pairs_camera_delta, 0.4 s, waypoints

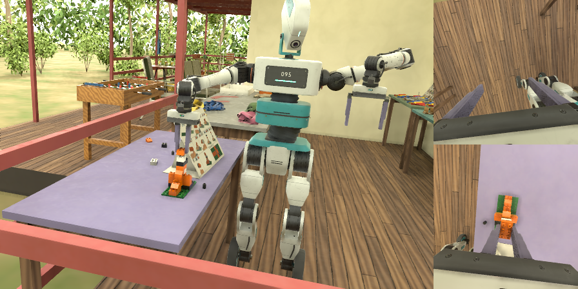R -147 22 1562, -7 96 26, -97 -13 20, 30. L 634 -86 1592, -7 96 26, -97 -13 21, 128. Base. Camera 618, 7 -96 -26

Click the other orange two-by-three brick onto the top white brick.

R: position x=+0 y=+4 z=+2 rotation rx=+0.4 ry=-0.3 rz=+0.0 grip=-30 | L: position x=+0 y=+0 z=+0 | base forward=+0 left=+0 turn_left=+0.0
